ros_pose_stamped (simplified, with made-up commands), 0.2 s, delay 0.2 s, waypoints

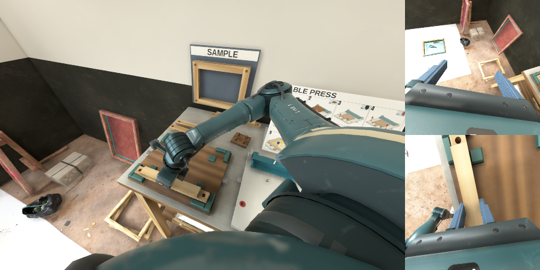R 387 -125 48, 28 14 -95, 50 -87 1, 31. L 330 418 320, 75 11 -66, 7 -99 -9, 110. Base. Head -37 41. Camera 97 -51 504, 60 -45 -66, -60 -80 0
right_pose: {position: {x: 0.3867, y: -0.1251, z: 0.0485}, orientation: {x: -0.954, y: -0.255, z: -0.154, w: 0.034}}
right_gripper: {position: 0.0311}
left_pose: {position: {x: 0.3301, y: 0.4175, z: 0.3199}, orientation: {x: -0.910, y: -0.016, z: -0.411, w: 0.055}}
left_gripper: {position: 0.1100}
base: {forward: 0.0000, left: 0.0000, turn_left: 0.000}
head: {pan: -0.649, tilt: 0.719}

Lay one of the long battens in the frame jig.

right_pose: {position: {x: 0.3867, y: -0.1246, z: 0.0414}, orientation: {x: -0.954, y: -0.255, z: -0.155, w: 0.034}}
right_gripper: {position: 0.0000}
left_pose: {position: {x: 0.3300, y: 0.4175, z: 0.3199}, orientation: {x: -0.910, y: -0.016, z: -0.411, w: 0.055}}
head: {pan: -0.634, tilt: 0.719}
